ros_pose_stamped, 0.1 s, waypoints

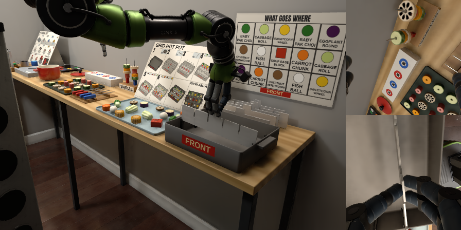R 348 -397 123, -10 6 -99, -96 26 11, 0, tips 0 -8 145, 12 7 146, -12 7 146. L 705 294 252, 53 10 -84, -84 -5 -54, 126, tips 0 75 145, 12 -74 147, -12 -74 147. Base. Camera -344 -616 369, 83 44 -35, 47 -88 1
right_pose: {position: {x: 0.3476, y: -0.3975, z: 0.1229}, orientation: {x: 0.604, y: -0.795, z: -0.054, w: 0.021}}
right_gripper: {position: 0.0000}
right_thumb: {thumb_x: 0.0000, thumb_y: -0.0079, thumb_z: 0.1448}
right_index: {index_x: 0.0115, index_y: 0.0073, index_z: 0.1464}
right_middle: {middle_x: -0.0115, middle_y: 0.0072, middle_z: 0.1463}
left_pose: {position: {x: 0.7053, y: 0.2940, z: 0.2517}, orientation: {x: -0.703, y: 0.653, z: -0.168, w: 0.226}}
left_gripper: {position: 0.1261}
left_thumb: {thumb_x: 0.0000, thumb_y: 0.0752, thumb_z: 0.1454}
left_index: {index_x: 0.0115, index_y: -0.0741, index_z: 0.1465}
left_middle: {middle_x: -0.0115, middle_y: -0.0741, middle_z: 0.1465}
base: {forward: 0.0000, left: 0.0000, turn_left: 0.000}

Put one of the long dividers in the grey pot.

right_pose: {position: {x: 0.3482, y: -0.3939, z: 0.1029}, orientation: {x: 0.605, y: -0.794, z: -0.060, w: 0.006}}
right_thumb: {thumb_x: 0.0000, thumb_y: 0.0024, thumb_z: 0.1404}
right_index: {index_x: 0.0115, index_y: -0.0008, index_z: 0.1428}
right_middle: {middle_x: -0.0115, middle_y: -0.0015, middle_z: 0.1425}
left_pose: {position: {x: 0.7048, y: 0.2934, z: 0.2523}, orientation: {x: -0.705, y: 0.653, z: -0.167, w: 0.222}}
base: {forward: -0.0006, left: -0.0005, turn_left: 0.000}
